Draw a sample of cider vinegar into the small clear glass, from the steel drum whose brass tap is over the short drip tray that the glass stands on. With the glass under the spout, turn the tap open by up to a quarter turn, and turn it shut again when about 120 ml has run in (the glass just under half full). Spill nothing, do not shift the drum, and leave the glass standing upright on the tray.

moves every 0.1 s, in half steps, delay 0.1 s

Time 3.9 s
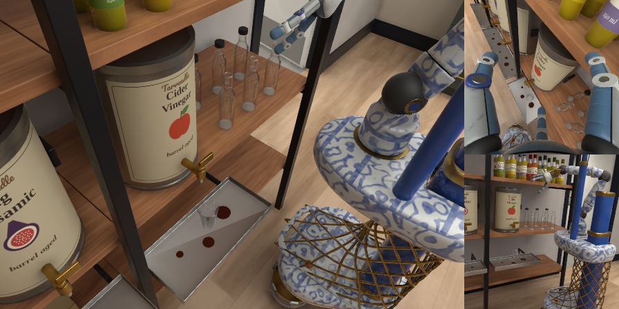C546 R524574411415550483494523597142t500418647i571541647m429541647e657550433

hold
R499508497502498501500
R496522494506494502500
R491546488509490503500t500503501i497498501m503498501
R486570480514484507500t500506502i492495503m508495503
R481586474518480509500t500502500i499500500m501500500
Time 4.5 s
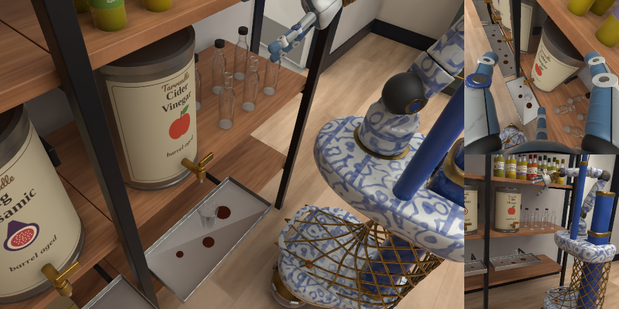C546 R522581409415549481488517598142t500420647i569540647m431540647e656550434

R478598473521478507500t500506502i492495503m508495503
R477600475521480505500t500499499i502501498m498501498
R474602476522482504500t500503499i499499498m501499498
R472602484520488497500t500506498i496498497m504498497
R470602496520496492500t500506501i494497502m506497502
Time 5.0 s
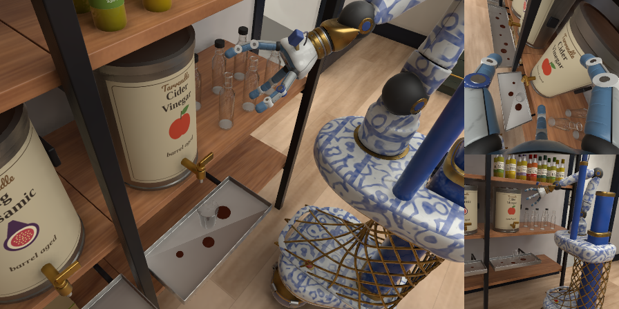C546 R515610402417551476470496595131t500426647i564537647m436537647e637544437

R474602508517504489500t500514502i482490503m518490503
R479606516515510486500t500501499i498499499m502499499
R484606520513510488500t500504499i497498498m503498498
R489604519509508493500t500497499i503501499m497501499
R494604517510506497500t500510500i488493500m512493500
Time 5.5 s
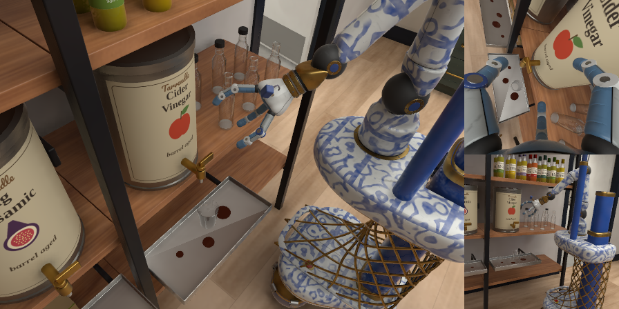C546 R509639405422561488474486596113t500434647i555532647m445532647e614543428

R497606514509504499500t500502499i498499499m502499499
R497606509511500500500t500504500i498499500m502499500
R495606507510498501500t500499499i505503499m495503499e374544498
R496606505509496503500e368560496
R498608506511496504500e370574490
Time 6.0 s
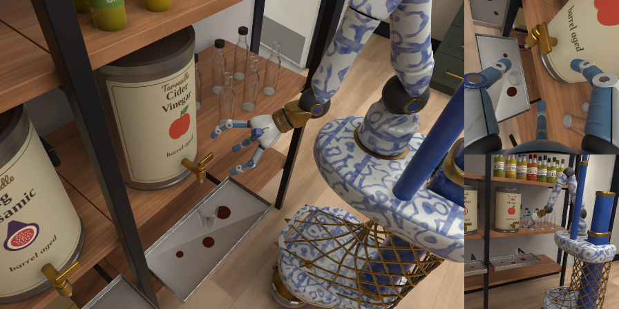C546 R508668408421562493474477594107t500438647i553530647m447530647e581553426

R499608504511496504500e376590484
R497612501511494506500e382604480
R497608501511492506500
R497604501513492507500
R500602500513494507500
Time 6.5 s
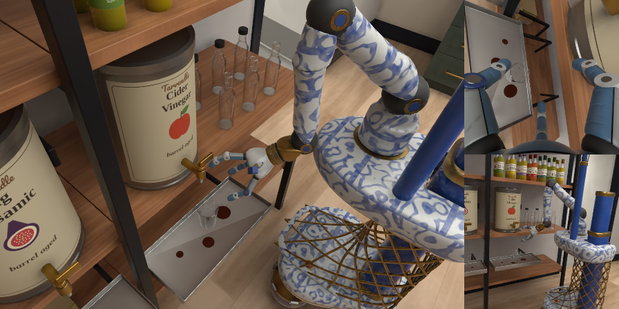C546 R507694409419559495471467590108t500438646i554531647m446531647e556574422

R500600500511494506500
R500578500509494505500
R500550500
R500524500502498501500
hold
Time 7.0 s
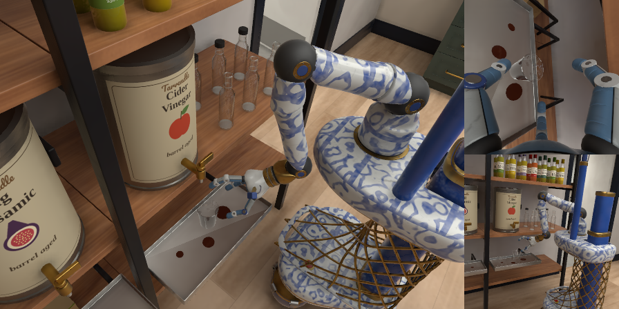C546 R507715409417556496468459585108t500438646i554531647m446531647e542601417

R500500500
hold
R500500500
R496504499
R490512499t500501500i499499500m501499500
R480524497
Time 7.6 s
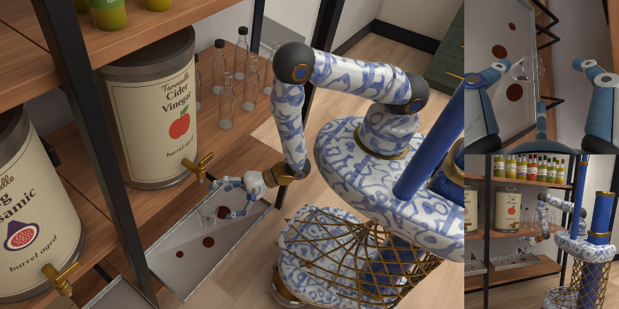C546 R506716409417556496468459585108t500438646i554531647m446531647e542602417

R467536497t500503500i499500500m500500499
R462544495t500502500i499500500m501500500
R459544496t500505500i494497500m506497500e492540493
R463538497t500501500i498499500m503498500
R467528497t500503500i496498500m504498500
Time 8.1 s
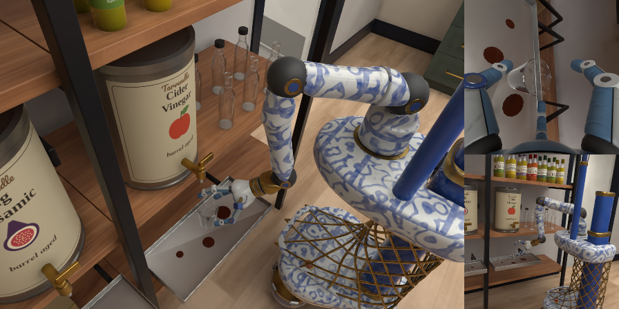C546 R497726408417556496468459585100t500442646i551529647m449529647e540610417

R477518498t500500501i497498500m503498500
R485510499t500505500i491495500m509495500
Rt500499500i499500500m501500500
R498500499t500504500i495497500m505497500
Rt500498500i500499500m501500500
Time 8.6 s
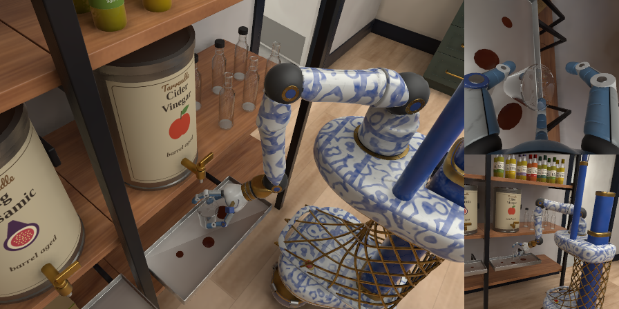C546 R492730407417556496468459585091t500444647i545526647m455526647e539614417

Rt500504500i494496500m506496500
Rt500509500i491495500m510494500
Rt500512500i490495500
Rt500512500i496498500m504498500
Rt500501500
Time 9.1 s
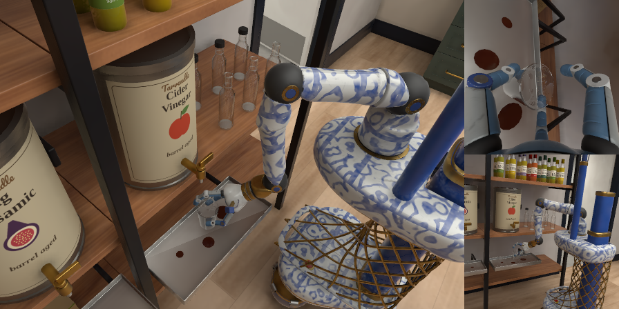C546 R492730407417556496468459585070t500455647i536521647m464521647e539614417

Rt500502500i495497499m506495499
Rt500506498i489494497m513491496
Rt500511498i486492496m516490496
R500494500m513491496
R500486500t500514498i492495498m513488497
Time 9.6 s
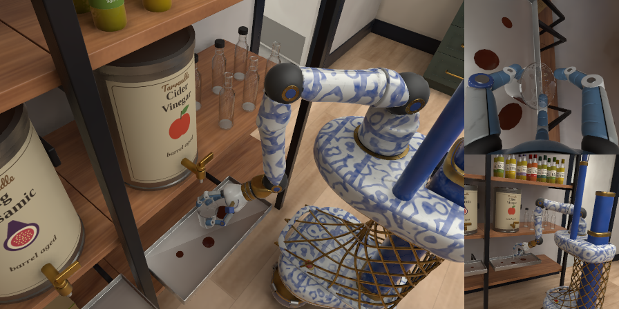C546 R492730407417556496468459585057t500456646i524514643m470522646e539614417

R500478500m510486497
R502472501t500512498i499499500m508486497
R500476500t500509498i503502501m506486497
R500488500t500507499i506503502m504488498
Rt500505500i507504503m502490499
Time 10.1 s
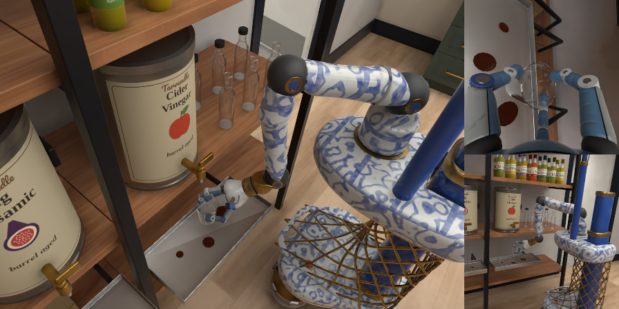C546 R492724407417556496468459585056t500456646i522513644m468522647e540609417

Ri506503502m502491499
Rt500507499i502501501m505490498
R499500496500498500500t500510498i498499499m508489497
R496498486500496500500t500511498i495497498m511488496
R494498470500490500500t500511498i495497498
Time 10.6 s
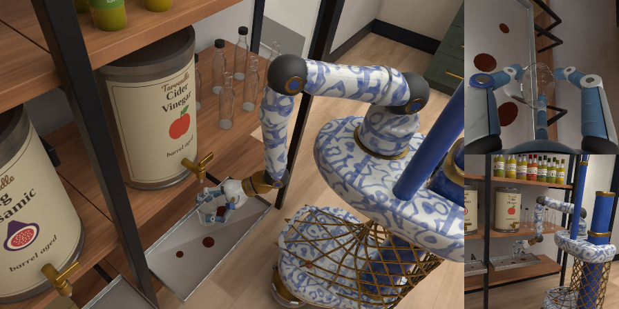C546 R492724406417556494466459585059t500456647i525514645m466521647e540609417

R489498454500482500500
R488500449500480500500t500510498i500500501m510488497
R489504452500482500500t500509498i502501501m508489497
R493512466500488500500t500508499i503502501
R496518482500494500500t500507499m507490498
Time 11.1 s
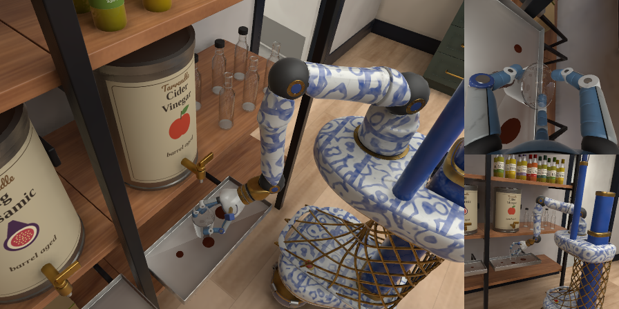C546 R489726394419556483455458579058t500456647i524514644m466521647e540610414

R498520493m506490498
R501522498t500508499m507490498
R500518500t500509499i499500500m508489497e498518493
R500510500i498499500m510491497
R502504501t500504500i499500500m504495499
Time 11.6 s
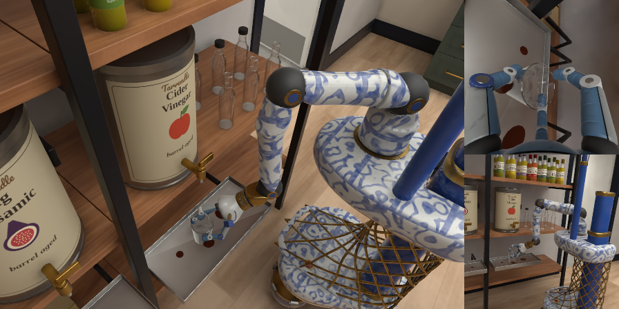C546 R488730393419556482454458578058t500456647i524514645m466521647e539615413

Rt500499500i501500500m500499500
Rt500498500i502501500m498499500
Rt500497500i503501500m498500500
R500502500t500497500i503502500m497500500
Rt500496500i504502500m496501500
Rt500492500i514508501m491504500
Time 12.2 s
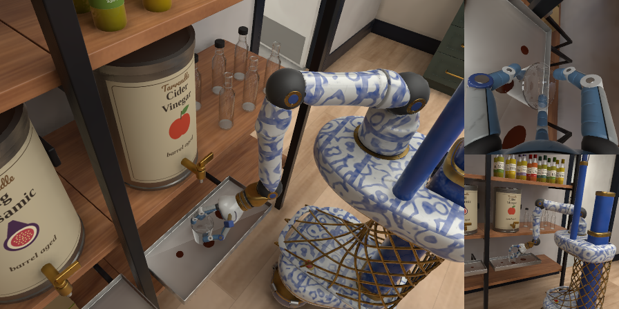C546 R489731393419556482454458578064t500453647i527515645m464522647e539615413

Rt500490500i518510502m490505500
Rt500494500i516509502
Rt500499500
Rt500502500i504503500
hold
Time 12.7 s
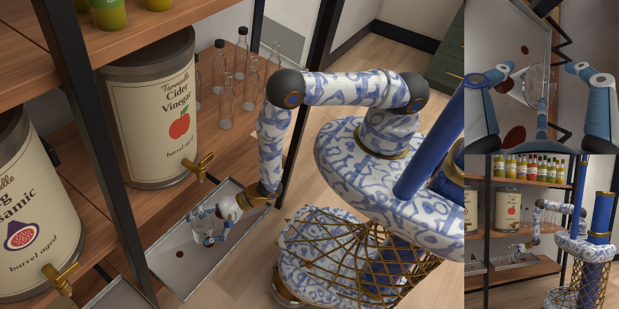C546 R489731393419556482454458578091t500444647i545526647m455527647e539615412

hold
R508486503
R520470505
R533448508499498502500
R545428512499496502500t500502500i499499500m500499500
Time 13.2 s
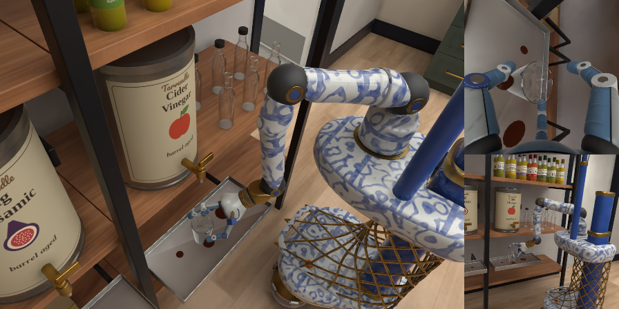C546 R493725394419556481453458578092t500446647i546527647m454527647e540609413

R548412513499488502500t500504500i495497500m504497500
R546402514499480502500t500502500i498499500m501499500e530404523
R540398514501474503500t500505500i496498500m504498500
R534394512503468503500t500503500i497498500m503498500
R528394516505462504500t500507499i491495499m508495499
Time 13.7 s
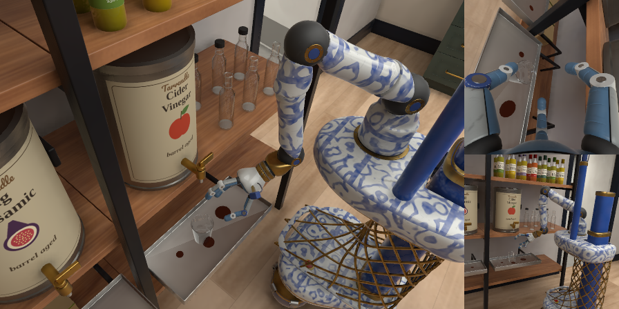C546 R504699397423555467440457568082t500451647i542525647m457525647e549584421

R526394518507460505500t500503500i497498500m503498500
R521392518509462505500t500505500i496497500m504497500e587398543
R515390518511462506500t500507500i496497500m506497500e597404537
R502392518512464508500t500511500m509495500e601418533
R491392520514466509500t500512500i494497500m506497500e599432526
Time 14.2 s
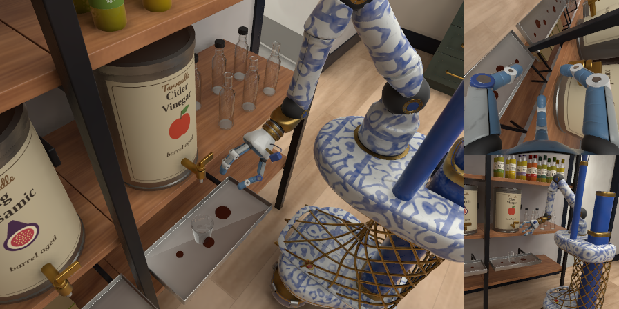C546 R510673400434555449425449543067t500459647i536520646m464521647e567562430

R476404519514472509500t500511500i491495500m508495500
R464418517512480508500t500505500i490495500m505497500
R464444511510486508500t500504500i496498500m505497500
R475466506i496498500m504498500
R486484504503498503500t500504499i497498499m505497499
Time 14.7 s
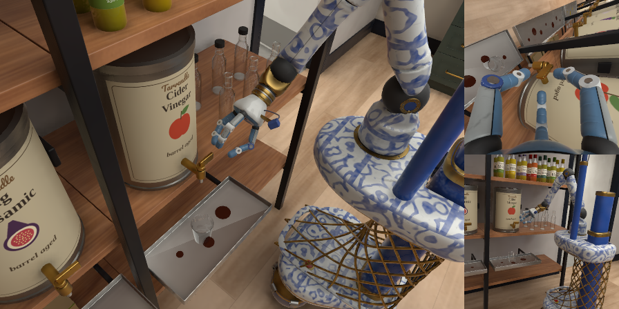C546 R503653404440556443423440522044t500471647i526515646m473515647e586550434

R496496501t500501500i498499500m502499500
hold
hold
R495504496
R490508492t500502500i498499500m502499500
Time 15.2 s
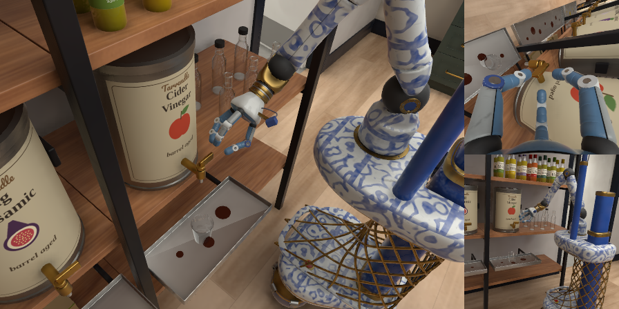C546 R501652404440556444424439521040t500472647i524514646m476514647e586550434

R480516484t500502499i497498499m503498499
R475520481t500507498i492495497m509495497
R476522479t500503500i497498500m502499500
R479516482t500504499i495497498m505497498
R487512489t500499502i502501502m498501502
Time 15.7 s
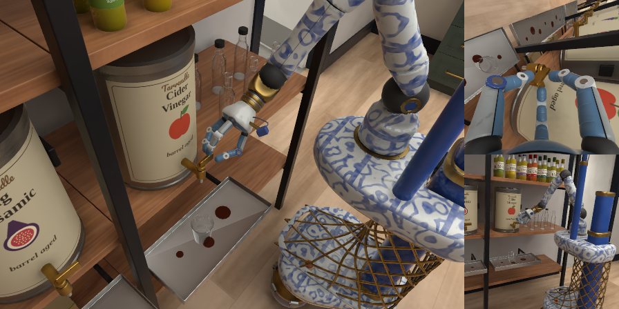C546 R496657400440556443423439521028t500478646i519511645m481511645e579554433

R493506495t500499501m498501501
R497502497
hold
hold
Rt500503500i498499500m502499500
Rt500505500i496497500m504498500
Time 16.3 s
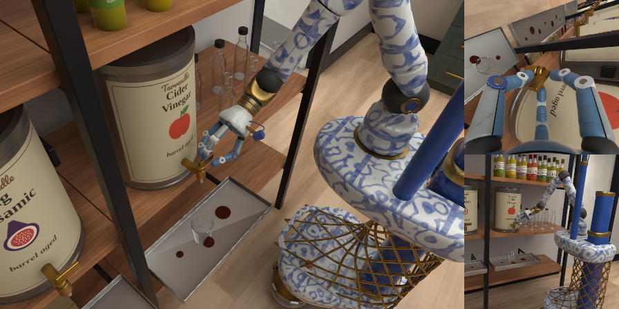C546 R494658399440556444424439521031t500477647i520512647m480512646e577555433

Rt500505500i495497500
Rt500505500i495497500m504498500
Rt500505500i495498500m504498500
Ri496498500m504497500
Rt500502499i497499499m502499499
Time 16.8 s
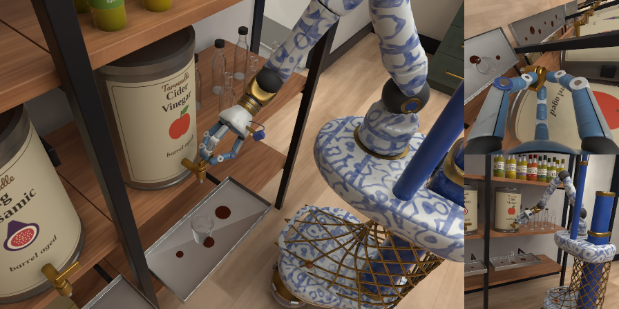C546 R495658399440556444424439521016t500484647i514508647m485509647e577555433

Rt500505497i493496496m506496496
Rt500503498i496498497m503498498
Rt500503499i497498499
Rt500505498i495497498m503498499
Rt500507497i493495496m506497497
Rt500507497i492495496m507496497
R500500500500502500500t500508497i491494495m507496496
R503500497500514500500m507496496
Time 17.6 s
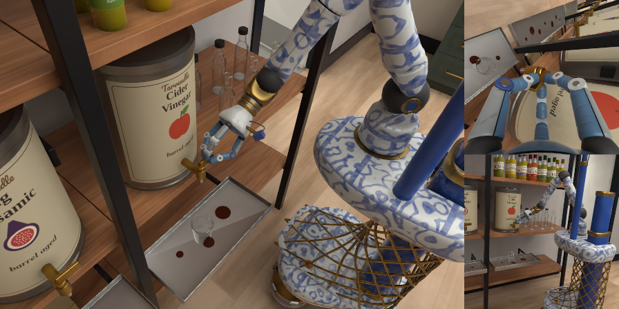C546 R495657399439556443424439522009t500487646i511507645m490506644e577555432

R507500492500526500500t500507497
R511502487500530500500t500505497i493496496m506496497
R512502485500532500500t500503498i495497497m505497497
R509502486503534499500t500502499i497496498m504497498
R507502486503534499500t500501499m504498498
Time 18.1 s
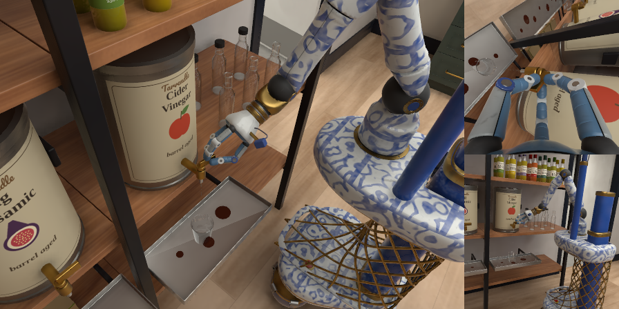C546 R496657397429555457430439538008t500488645i510507645m489507645e581552427

R506502483502534501500t500502499m506497497
R503502484502530501500m506496497
R504502489501520498500t500503499i496496498m507496497
Rm507496496
hold
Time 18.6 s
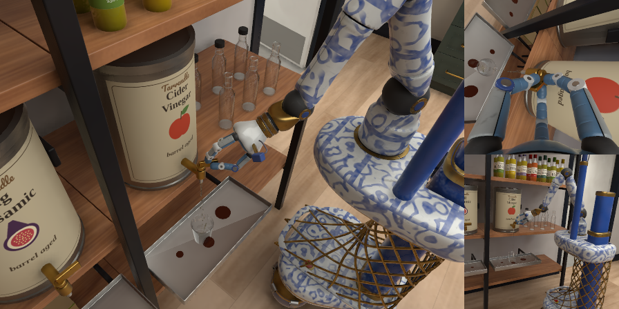C546 R497657394420556477442439555009t500488645i510507645m489507645e586551417

R501502498m506496497
Ri497497498m505497497
Rt500502499
hold
Ri498497499
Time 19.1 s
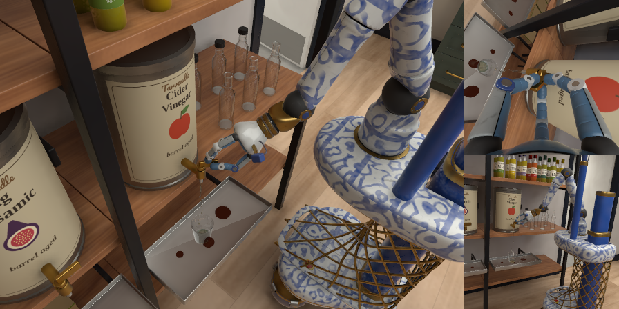C546 R497657394420556478443440555009t500488645i510507645m489507645e586551417

R501502498m506496497
hold
hold
hold
hold
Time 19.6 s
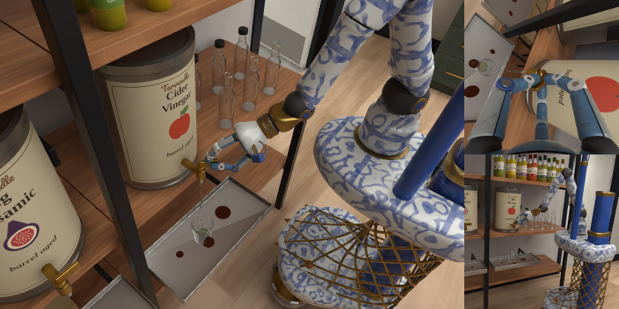C546 R497657394420556478443440555009t500488645i510507645m489507644e586551417

hold
hold
hold
hold
hold
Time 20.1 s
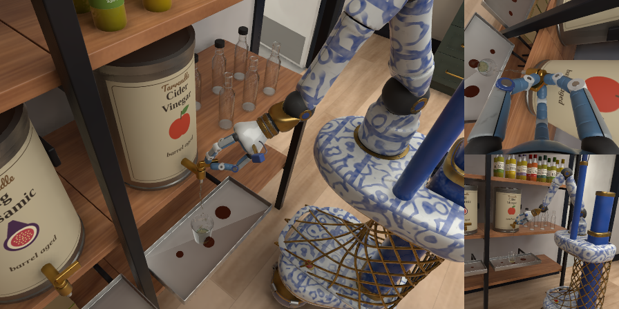C546 R497657394420556478443440555009t500488645i510507645m489507644e586551417

hold
hold
hold
hold
hold
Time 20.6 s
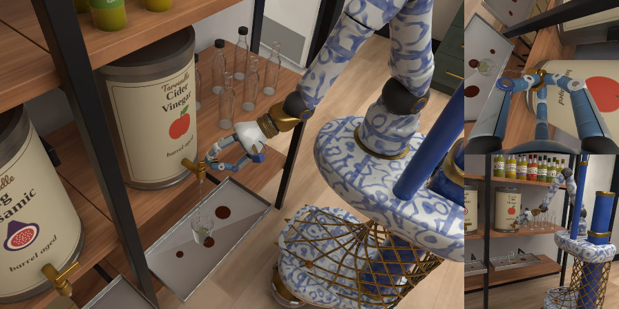C546 R497657394420556478443440555009t500488645i510507645m489507644e586551417

hold
hold
hold
hold
hold
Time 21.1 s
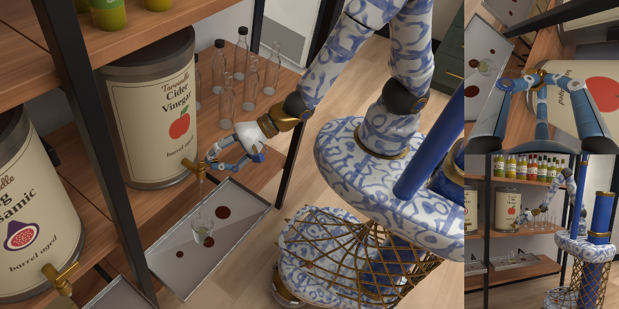C546 R497657394420556478443440555009t500488645i510507645m489507644e586551417

hold
hold
hold
hold
hold
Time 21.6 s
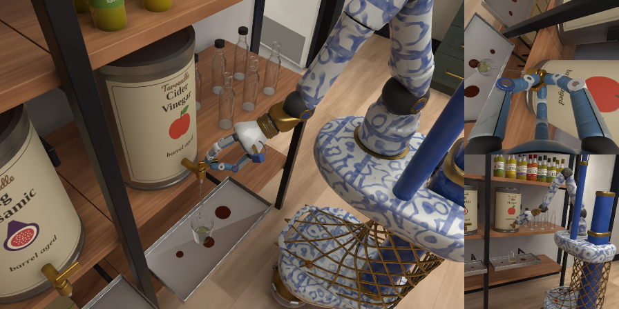C546 R497657394420556478443440555009t500488645i510507645m489507644e586551417

hold
hold
hold
hold
hold
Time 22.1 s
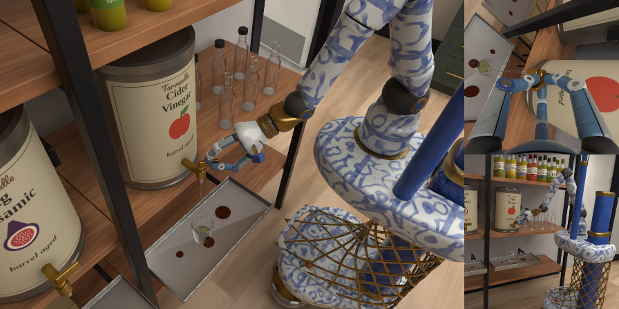C546 R497657394420556478443440555009t500488645i510507645m489507644e586551417

hold
hold
Rt499501499i499498499
hold
hold
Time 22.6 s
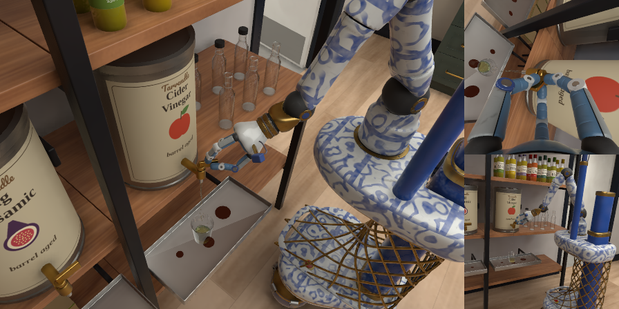C546 R497657394420556478443440555009t500488645i510507645m489507644e586551417

Rt499503499i497497498m508495495
Rt499504499i495496498m509494495
Rt499504498m510494494
Rm509494495
Rt499503499i496496498m508495496
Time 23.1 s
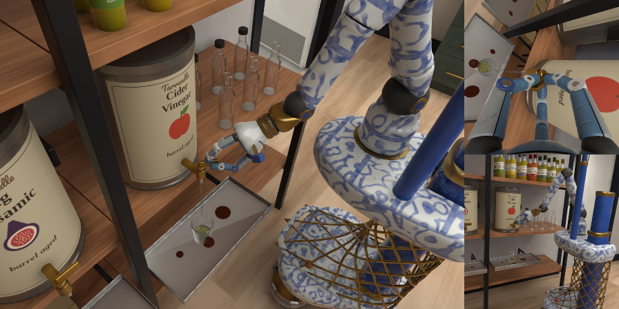C546 R497657394420556478443440555009t500488645i510507645m489507644e586551417

Rt499503499
Rt499502499i497497498m507495496
Rt499502499i498497499
Rt499501499i499498499m505496497
hold
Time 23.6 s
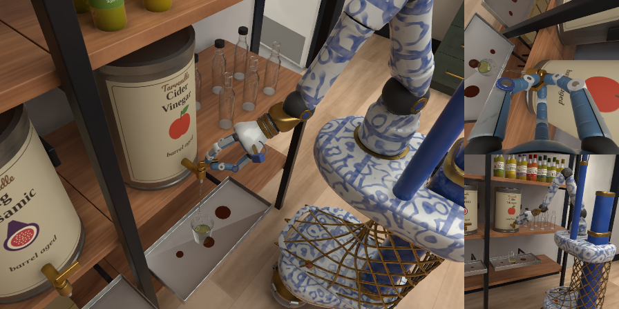C546 R497657394420556478443440555009t500488646i510507645m489507644e586551417

Rm504497498
Rm506496497
Rt499503499i497497499m507495496
hold
hold
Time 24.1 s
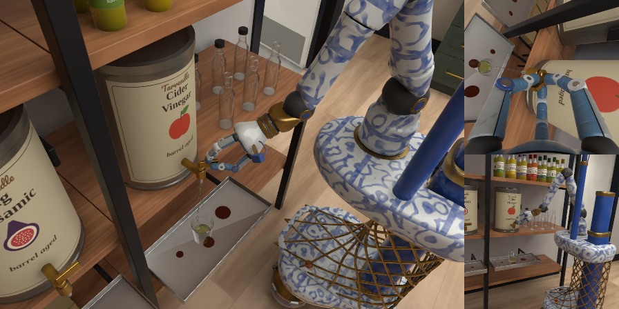C546 R497657394420556478443440555009t500488645i510507645m489507644e586551417

Ri497497498
Rt499502499i498497499m506496497
Rt499501499i499498499m505497497
Rm504497498
hold
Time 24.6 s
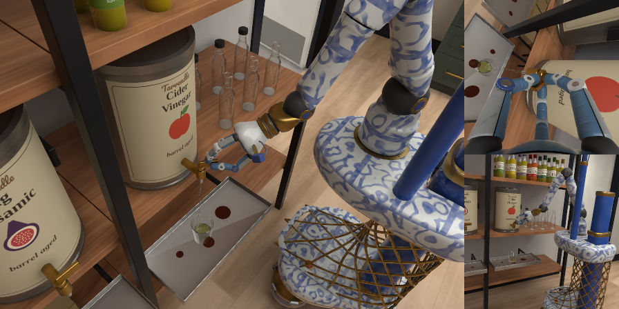C546 R497657394420556478443440555009t500488645i510507646m489507645e586551417

Ri498497499m506496497
Rt499503499i497496498m507495496
Rm508494496
hold
hold
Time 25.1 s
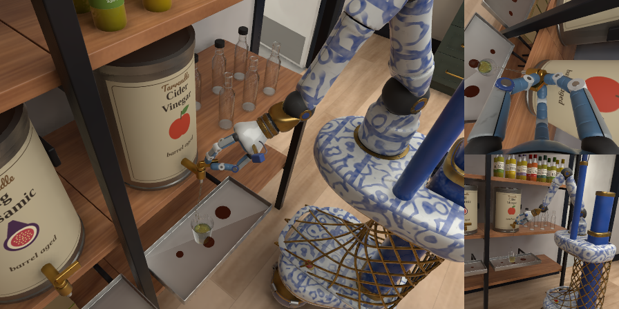C546 R497657394420556478443440555009t500488645i510507645m489507645e586551417

Rm507495496
Ri498497499m506496496
Rt499502499m505496497
Ri499498499m504497497
hold
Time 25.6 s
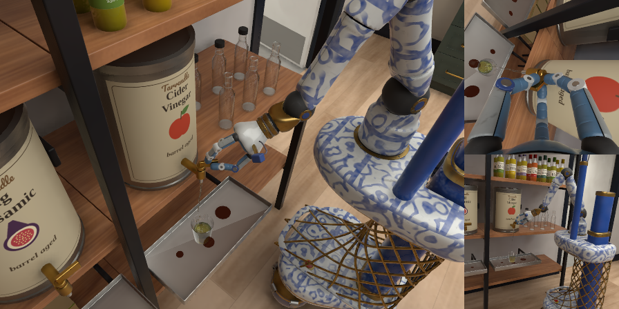C546 R497657394420556478443440555009t500488645i510507645m489507645e586551417

hold
Rm506496497
Ri497496499m507495496
Rt499503499m508494496
Ri496496498
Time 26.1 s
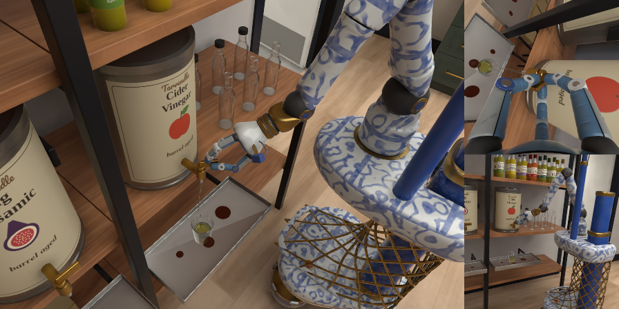C546 R497657394420556478443440555009t500488645i510507645m489507644e586551417

hold
Rt499502499i498497499m506496497
Ri499498499m504497497
Rt500501499i500498499m503497498
hold
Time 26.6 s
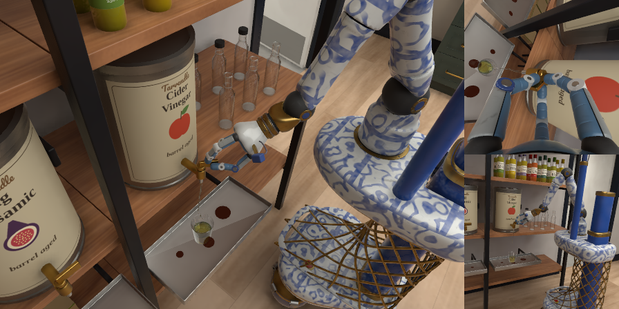C546 R497657394420556478443440555009t500488646i510507646m489507645e586551417

Rm504496498
Rt500502499i497497499m506495497
Rt500504499i495496498m508494496
Rm508494495
Rm507495496
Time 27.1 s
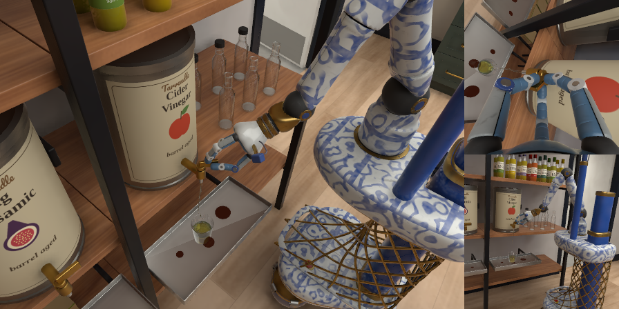C546 R497657394420556478443440555009t500488646i510507646m489507645e586551417

Rt500503498i497497498m506495496
Rt500501499i498498499m505496497
Rt500500499i500498499m503497498
hold
Rm504497498
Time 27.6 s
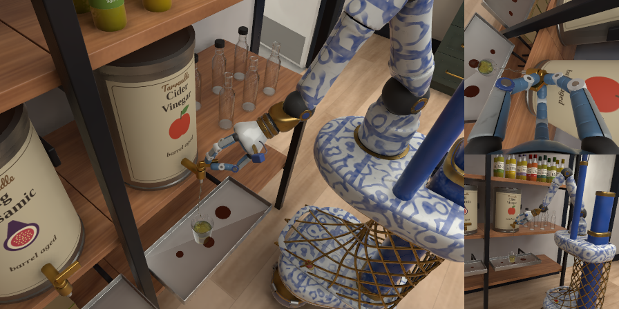C546 R497657394420556478443440555010t500487645i510507645m489507645e586551417

Rt500503499i496497498m507495496
Rt500505498i494495497m509493495
Rt500506498i493495497m509493494
Rt500505498
Rt500504498i495496497m508494495
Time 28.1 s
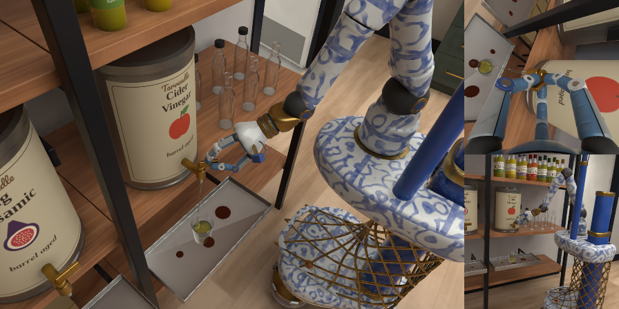C546 R497657394420556478443440555008t500488645i510507645m489507644e586551417

Rt500503499i496497498m507495496
Rt500502499i497498499m506495497
Ri498498499m505496497
hold
R498502499500498500500t500501499i499498499m504497497
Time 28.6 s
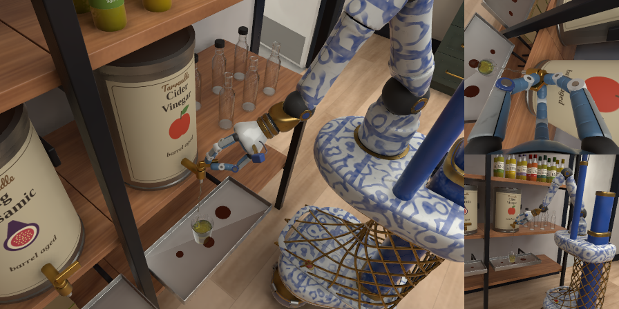C546 R497657394420556478443440555009t500488646i510507646m489507645e586551417

R496502505500486500500m504497498
R496500511500472500500
R495500515500464500500t500503499i497497499m507495497
R493500514500462500500t500505498i495497497m508495495e479508541
R490500516500462500500i495497498
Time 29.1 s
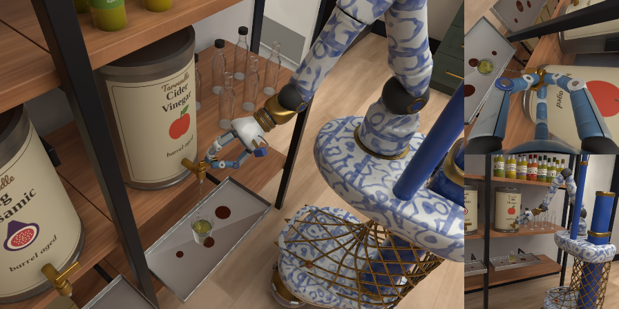C546 R497657396426556463433439543009t500487646i510506645m489506644e583552425

R490502516498464499500t500504498i496498498m507495496
R488500515498464499500m506496496
R486500514500464500500i497500499
R490502509500476500500
R495502507500490500500
